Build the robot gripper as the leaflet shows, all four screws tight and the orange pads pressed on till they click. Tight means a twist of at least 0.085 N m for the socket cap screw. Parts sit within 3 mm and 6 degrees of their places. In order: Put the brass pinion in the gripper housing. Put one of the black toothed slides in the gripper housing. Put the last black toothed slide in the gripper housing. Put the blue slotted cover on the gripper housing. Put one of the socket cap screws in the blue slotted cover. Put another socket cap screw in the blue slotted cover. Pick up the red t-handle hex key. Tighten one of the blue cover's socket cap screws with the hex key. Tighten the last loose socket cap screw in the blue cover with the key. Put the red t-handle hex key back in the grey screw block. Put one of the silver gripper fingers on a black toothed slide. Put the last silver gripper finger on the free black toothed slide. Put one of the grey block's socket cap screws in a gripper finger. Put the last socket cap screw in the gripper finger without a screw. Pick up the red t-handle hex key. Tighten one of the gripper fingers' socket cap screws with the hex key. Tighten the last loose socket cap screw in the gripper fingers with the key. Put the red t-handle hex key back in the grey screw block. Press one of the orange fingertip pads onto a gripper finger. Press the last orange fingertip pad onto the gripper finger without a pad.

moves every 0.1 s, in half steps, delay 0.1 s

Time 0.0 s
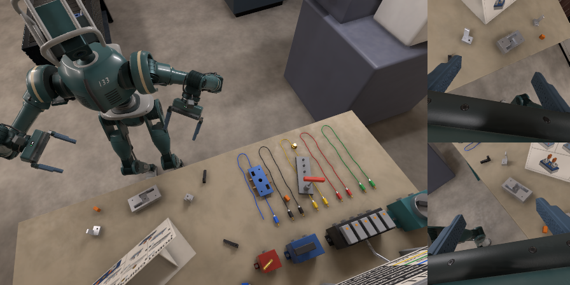C560 R354686345579561493489503401110e262706368 L455694369463568436407477530110e487712452

hold
R500494500 L500494500
R500480500e500482500 L500480500e500480500
R500464500e500464500 L500462500e500464500
R500452500e500452500 L500452500e500452500
R500452502e501452498 L500452500e502452500
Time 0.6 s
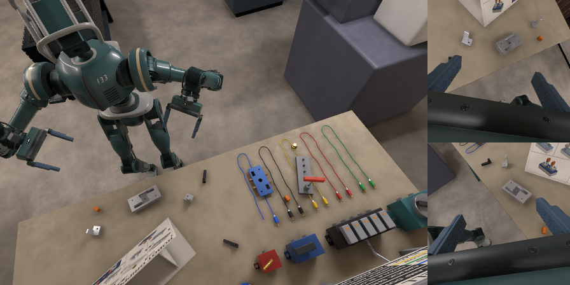C560 R354681345579561493489503401110e262702367 L455688369463567436407477530110e487708452

R500456500e500456500 L500456500e500456500
R500468500e497464505 L500468500e497466503
L500486500
hold
hold
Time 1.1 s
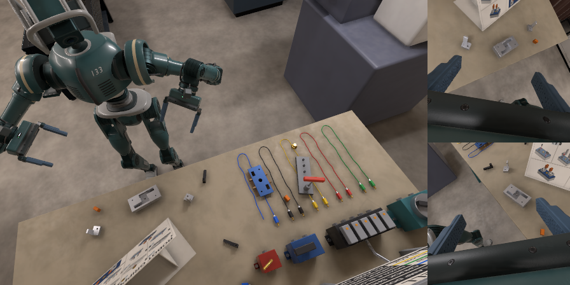C560 R354673345579561493489503401110e262693368 L455680369463568436407477530110e487699453

hold
hold
hold
R504502499502502501500
R511512495505506503500
R521524493510510508500
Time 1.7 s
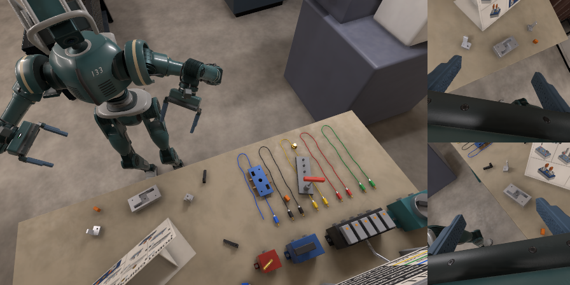C560 R355673345578562493488504401110e262693368 L455680369463568436407477530110e487699453

R528536489513516511500e515492486
R536548487516520515500e517488484
R540558486516526517500e520484481
R542568486517530520500e525484477
R542574486515534521500e529478474
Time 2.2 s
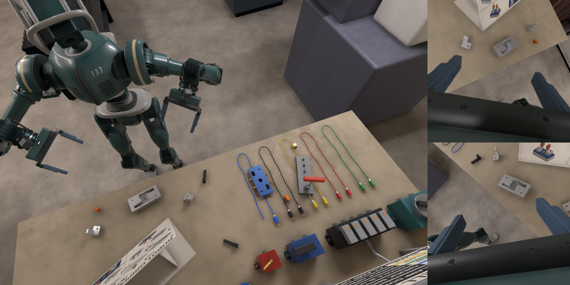C560 R363685342568572489469514406110e267691364 L455680369463568436407477530110e487699453

R540578486512536522500e531478474
R534582487507538521500e531476476
R528580487503538520500e532476478
R519574487498536519500e532478480
R513568486496532516500e526474481
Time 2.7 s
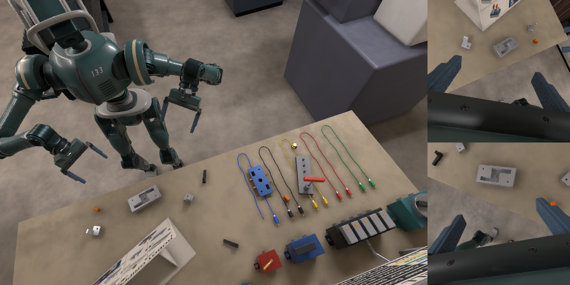C560 R372706339547585476438513422110e275685357 L455680369463568436407477530110e487699453

R507560488493528512500e523474484
R503550487492524510500e519478487
R500538490494520508500e520488491
R498528492493514506500e511490493
R499516496495508503500e509494496
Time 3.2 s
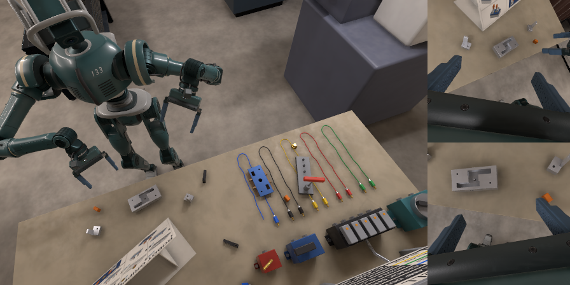C560 R374719336533587463422502437110e281680354 L455680369463568436407477530110e487699453

Re501494498
hold
hold
hold
R500500498
B500502501
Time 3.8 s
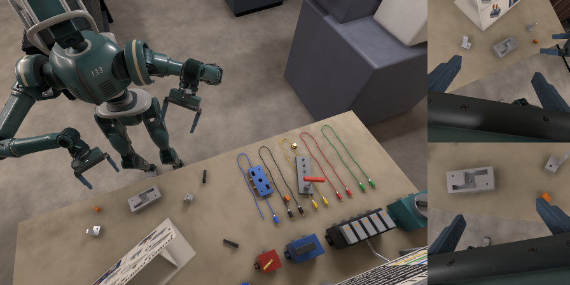C560 R374721335530587460420500440110e282678353 L455680369463568436407477530110e487699453

R500500500 B501504502
B501506502
B502508503
B502511504
B503513505
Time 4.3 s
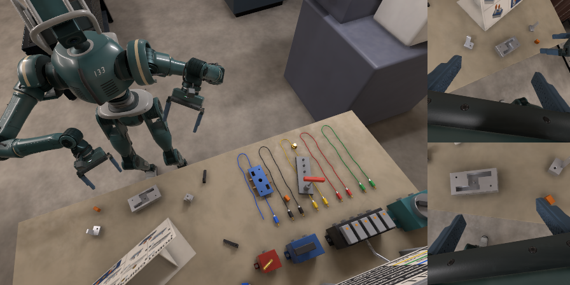C560 R377721335530587460421500439110e285678352 L458680369463568436407477529110e489699453

B503515506
B503517507
B503520508
B504522509
B505524510
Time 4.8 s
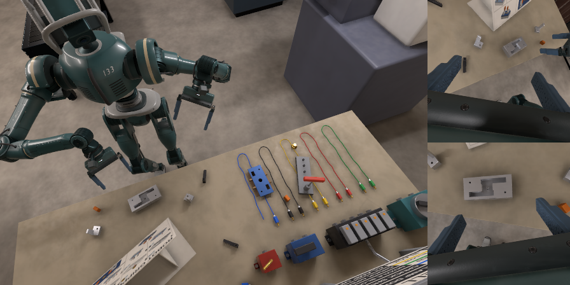C560 R389721335531587461422500437110e295678350 L469680371465568435406477527110e497699456

B505525510
B505527511
B505529511
B506530512
B506532513
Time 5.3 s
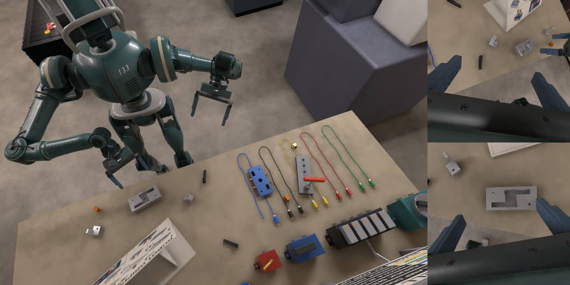C560 R408721335533587462425500434110e313678347 L486680375467568434406477524110e511699460

B506534514
B506535514
B507536514
B507537515
B507538516
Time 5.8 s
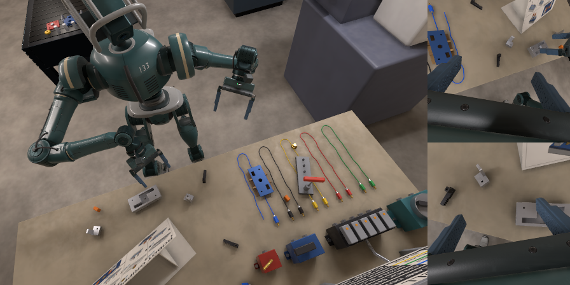C560 R432721337535587464428500430110e336678344 L508680380471568432404477519110e528699467

B507539516
B507541516
B508542516
B508542517
B508541517
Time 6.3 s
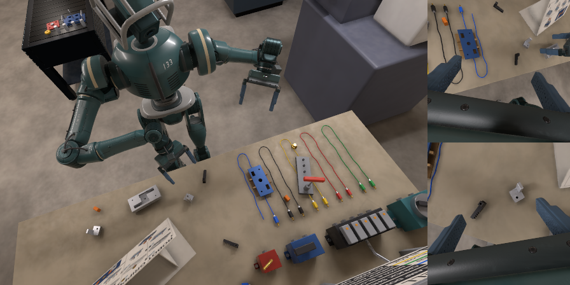C560 R459721341537587466432500426110e363678342 L533680388475568431404477513110e547699476

B507542517
B507542517
B508542517
B508542517
B508542517
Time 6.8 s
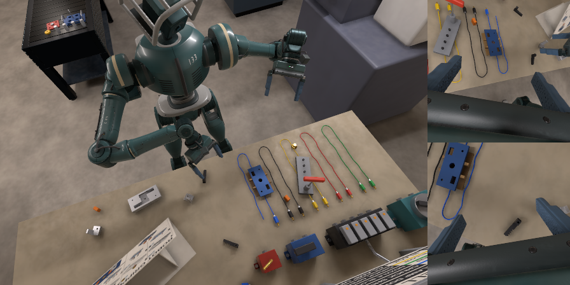C560 R488721346539587468437500422110e392678341 L558680398479567429403477507110e567699486

B508542517
B508542516
B507541516
B507540516
B507539516
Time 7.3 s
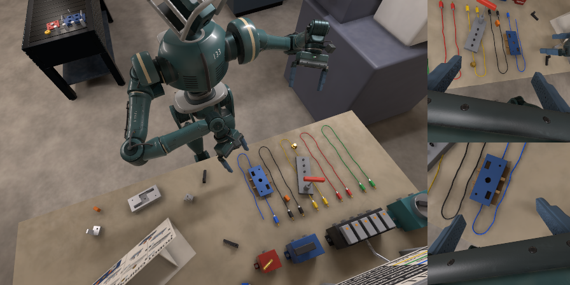C560 R516721353541587471442500419110e420678342 L583680409483568428403477501110e587699498

B507539515
B507538515
B507536515
B506535514
B506533513
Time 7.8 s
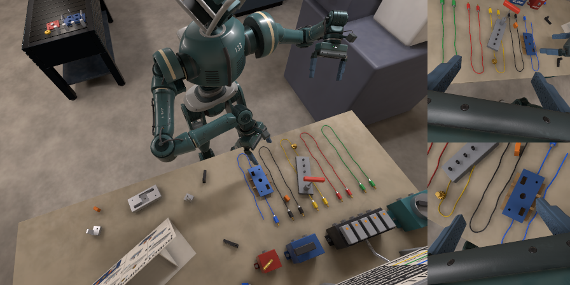C560 R538721360542587473446500416110e446678345 L603680420487568427403477496110e604699509

B506532513
B506530513
B505529512
B505527511
B505525510
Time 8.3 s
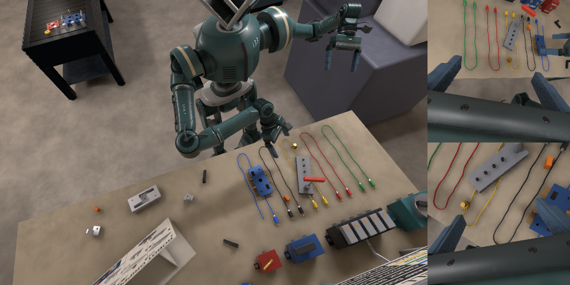C560 R559721367543587475450500413110e467678348 L620680430490568427403477492110e617699520

B505523509
B504522508
B504520508
B503517507
B503514506
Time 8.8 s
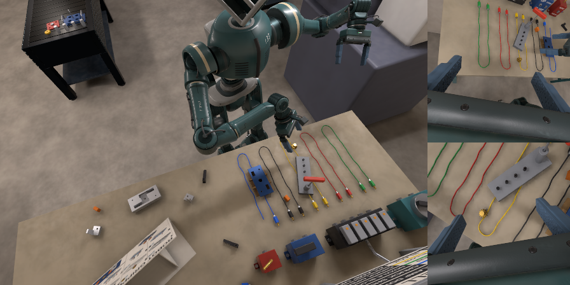C560 R573721374544587476453500412110e483678351 L633680438493568427403477489110e627699528

B502513505
B502511504
B502508503
B501506502
hold
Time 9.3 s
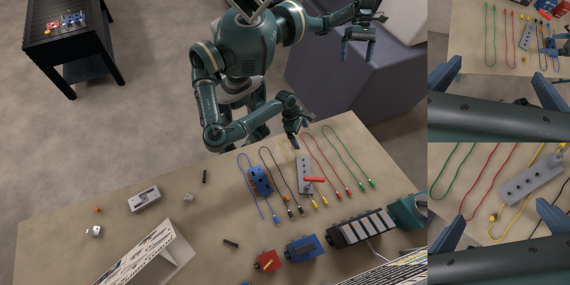C560 R581721377544587477455500411110e491678353 L640680443494567426404477487110e632699532

B500502501
hold
hold
hold
hold
R499518506500504500486
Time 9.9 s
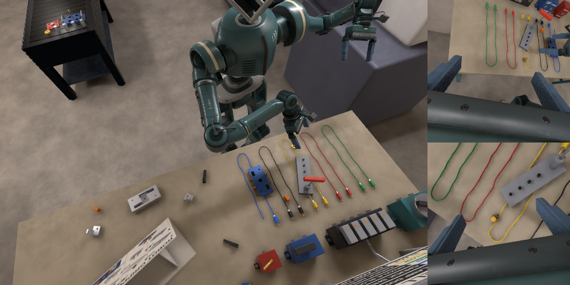C560 R582721377545587477455500411110e492678353 L640680443494568426404477487110e632699533

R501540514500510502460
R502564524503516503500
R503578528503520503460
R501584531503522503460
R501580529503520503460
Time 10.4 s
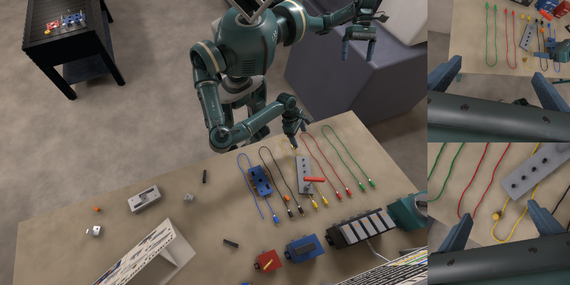C560 R582730381541588475447500415086e496686356 L640680443494568426404477487110e632699533

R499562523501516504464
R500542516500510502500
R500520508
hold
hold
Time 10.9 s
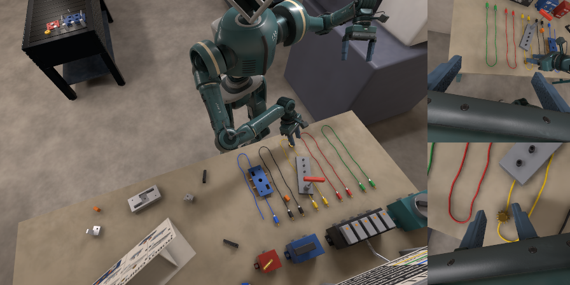C560 R583746387535589471436500423037e501695361 L640680443494568426404477487110e632699533

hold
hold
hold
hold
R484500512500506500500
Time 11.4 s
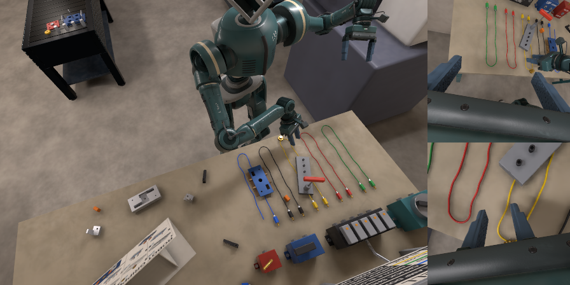C560 R582746387535589471436500423036e501695360 L640680443494568426404477487110e632699533

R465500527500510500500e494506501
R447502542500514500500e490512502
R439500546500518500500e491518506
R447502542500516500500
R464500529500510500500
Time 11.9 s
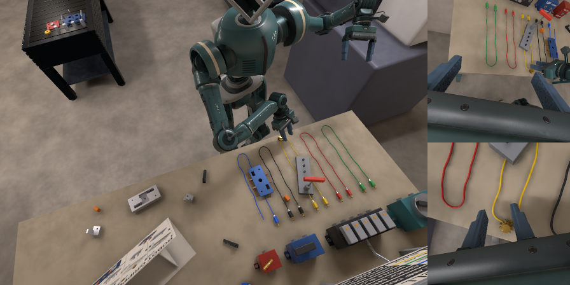C560 R573747394532589468429500430036e499697361 L640680443494568426404477487110e632699533

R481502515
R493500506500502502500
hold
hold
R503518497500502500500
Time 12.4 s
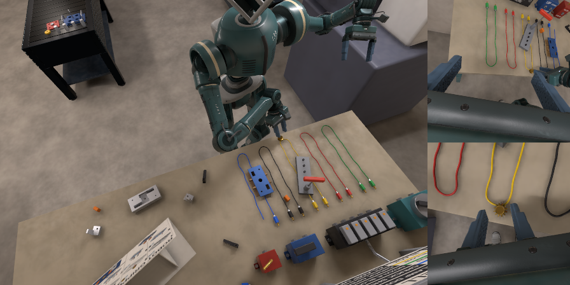C560 R568746398530589466425500433036e499699362 L640680443494568426404477487110e632699533

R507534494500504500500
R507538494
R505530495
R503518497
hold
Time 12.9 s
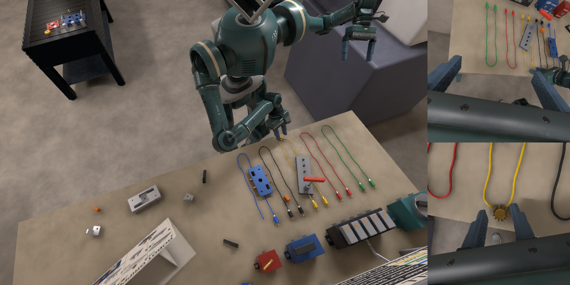C560 R569753397529589466424500435036e498702364 L640680443494568426404477487110e632699533

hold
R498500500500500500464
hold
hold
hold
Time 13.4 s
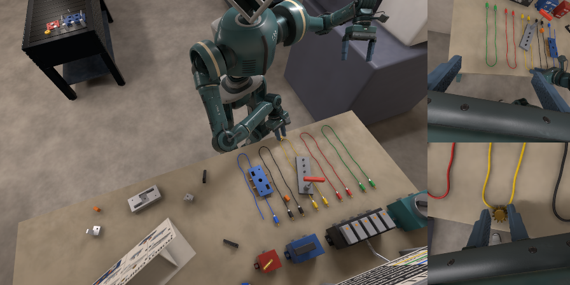C560 R569754397529589466424500435022e498702364 L640680443494568426404477487110e632699533

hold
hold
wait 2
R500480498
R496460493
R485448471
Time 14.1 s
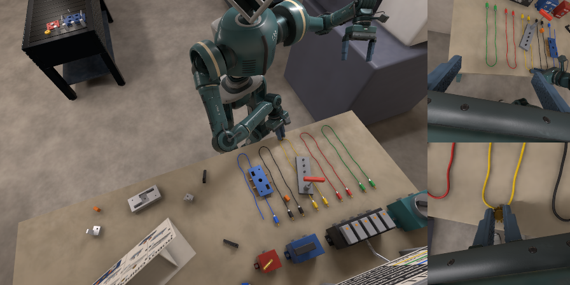C560 R569753397529589466424500435015e498702363 L640680443494568426404477487110e632699533

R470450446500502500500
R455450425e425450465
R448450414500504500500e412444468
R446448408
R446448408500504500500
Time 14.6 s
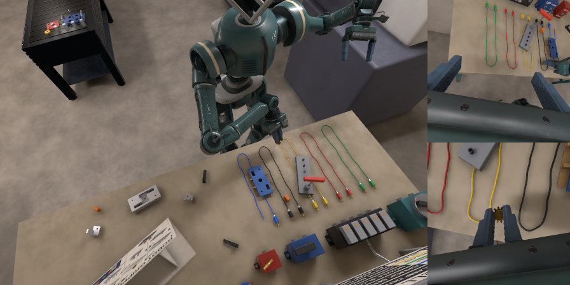C560 R560740382529589465423500436015e484691356 L640680443494568426404477487110e632699533

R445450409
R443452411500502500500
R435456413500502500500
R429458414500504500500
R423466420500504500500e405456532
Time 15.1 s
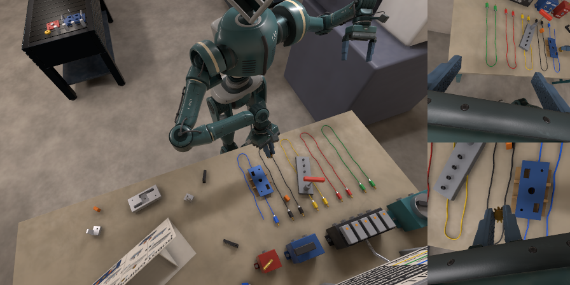C560 R546727359529589465422500437015e458679356 L640680443494567426404477487110e632699533

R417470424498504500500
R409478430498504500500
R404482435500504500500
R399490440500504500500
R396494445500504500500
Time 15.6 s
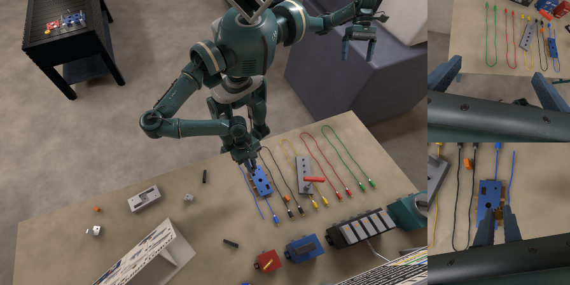C560 R524720339527589464420500440015e434670367 L640680443494567426404477487110e632699533

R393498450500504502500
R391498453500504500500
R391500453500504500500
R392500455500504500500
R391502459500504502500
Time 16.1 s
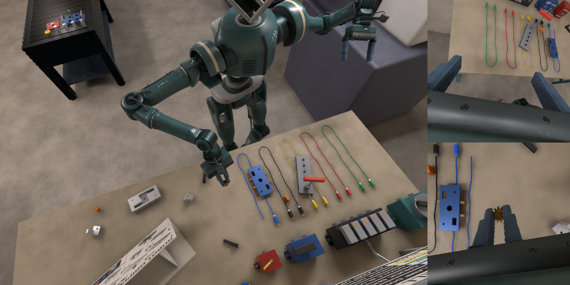C560 R496719326526589463418500443015e417664384 L640680443494567426404477487110e632699533

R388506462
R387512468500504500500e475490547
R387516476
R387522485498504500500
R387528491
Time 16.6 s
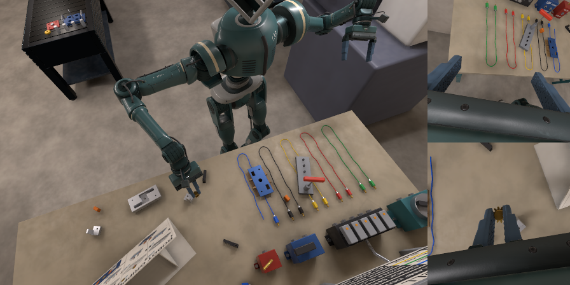C560 R470721317525589463416501445015e410660397 L640680443494568426404477487110e632699533

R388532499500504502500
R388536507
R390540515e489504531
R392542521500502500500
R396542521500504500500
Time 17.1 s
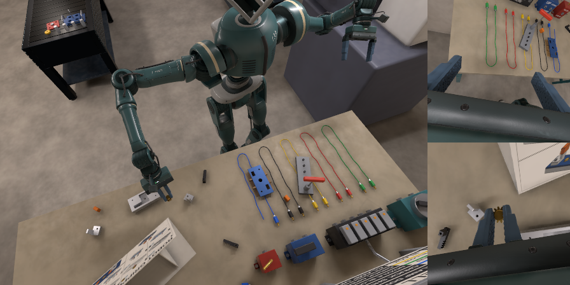C560 R441729315524589462415500447015e407658406 L640680443494568426404477487110e632699533

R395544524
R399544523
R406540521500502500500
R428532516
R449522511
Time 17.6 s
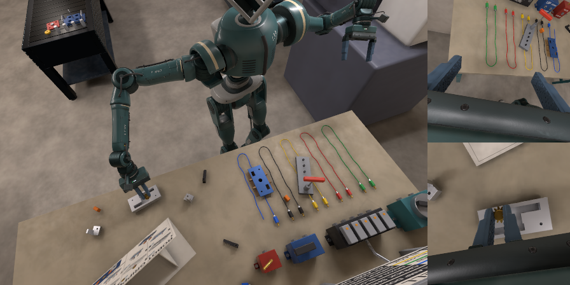C560 R412741321523589461414501450015e405661411 L640680443494568426404477487110e632699533

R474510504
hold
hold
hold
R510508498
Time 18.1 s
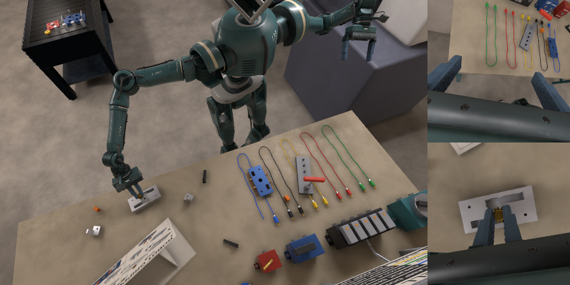C560 R405744323523589461414500450015e405662411 L640680443494568426404477487110e632699533

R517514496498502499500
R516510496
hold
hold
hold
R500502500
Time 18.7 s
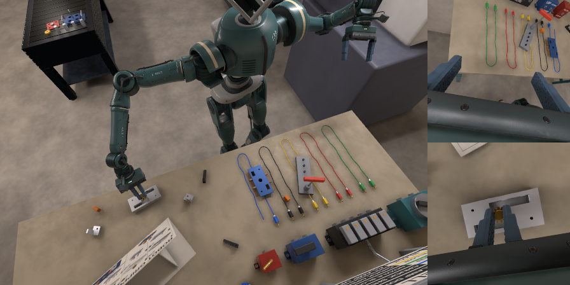C560 R407746322523589460413500451015e405663410 L640680443494568426404477487110e632699533

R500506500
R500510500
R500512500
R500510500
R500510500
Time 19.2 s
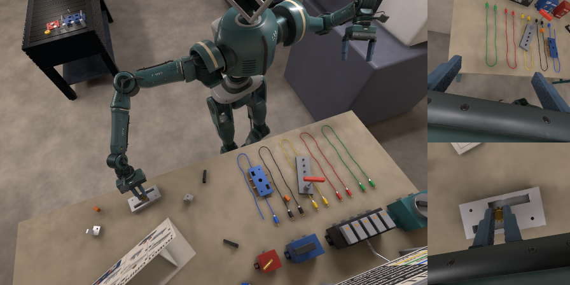C560 R407748322523589460413500451015e405663409 L640680443494568426404477487110e632699533

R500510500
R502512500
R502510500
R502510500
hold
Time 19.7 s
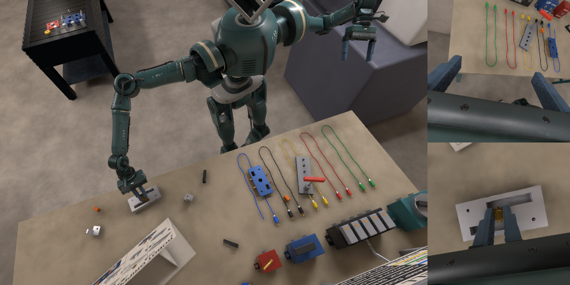C560 R407751322523589460413500451015e406664408 L640680443494568426404477487110e632699533

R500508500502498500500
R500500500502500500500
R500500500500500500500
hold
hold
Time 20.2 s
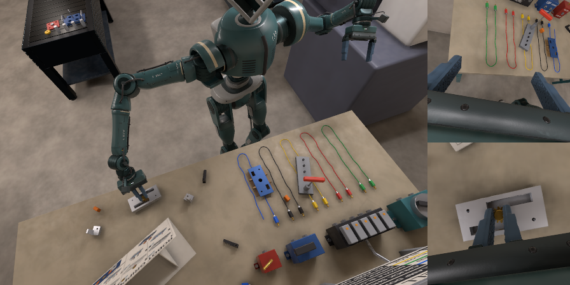C560 R407751322523589460413500450015e406664408 L640680443494568426404477487110e632699533

hold
hold
R502500500500500500514
R502500500500500500509
hold
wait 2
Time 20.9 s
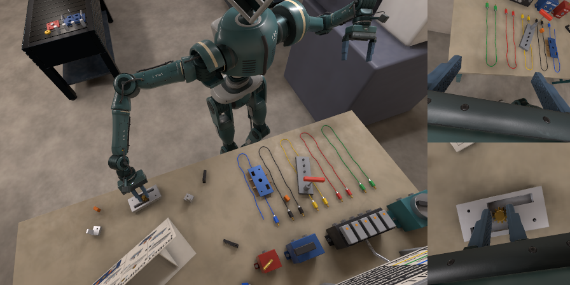C560 R407751322523589460413500450024e406664408 L640680443494568426404477487110e632699533

hold
R498480500
R502460501
R520456507502504500504
R545466514504510499500
R573482521504518501500
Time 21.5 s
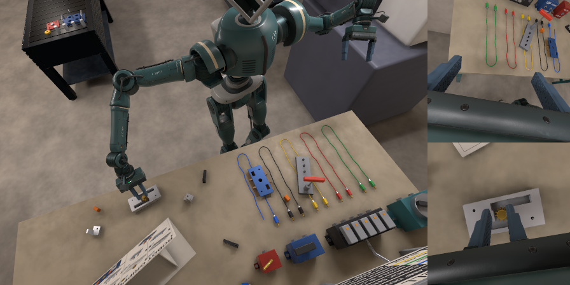C560 R409745322523589460413501451024e405661411 L640680443494568426404477487110e632699533

R595496528504522501500e503454505
R607504533504524501500e508456492
R607506533506526501500e509464485
R610508535506526501500e509482477
R609506533506526501506e506502474
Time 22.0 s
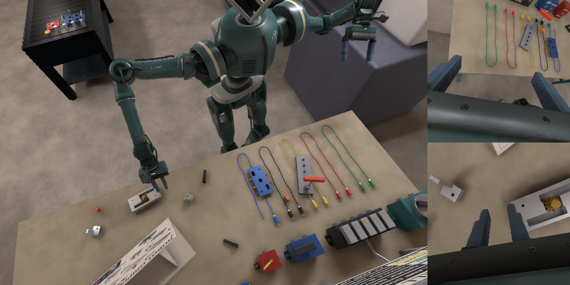C560 R432743330514591461405501469028e406650411 L640680443494568427404477487110e632699533

R609506533506526501500e504520468
R607506533506528501503
R609506533504526501500
R603506532504526501500
R585504526504522499500
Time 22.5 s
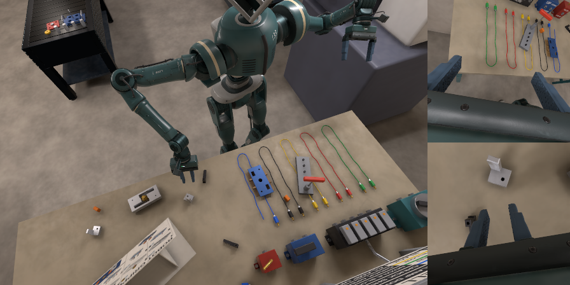C560 R460745340504593464400501491031e409655401 L640680443494568426404477487110e632699533

R561504520504516499500
R531502511
R514502505
hold
hold
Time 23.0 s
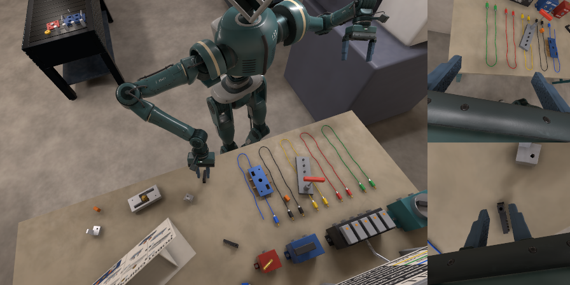C560 R474745344500594466400501503031e413660392 L640680443494568426404477487110e632699533

R495520497500502500500
R492540494
R494544493
R499534494
R500518498
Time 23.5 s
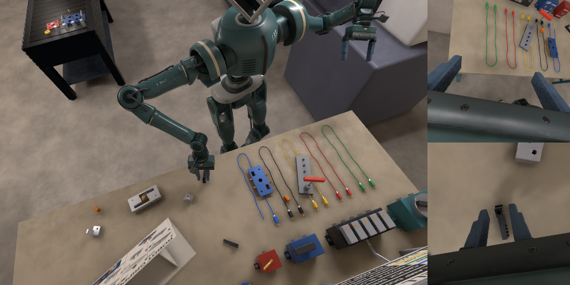C560 R473752343500594466400501503031e414662389 L640680443494568426404477487110e632699533

R500506498
hold
R500500500500502500469
hold
R500500500500500500500
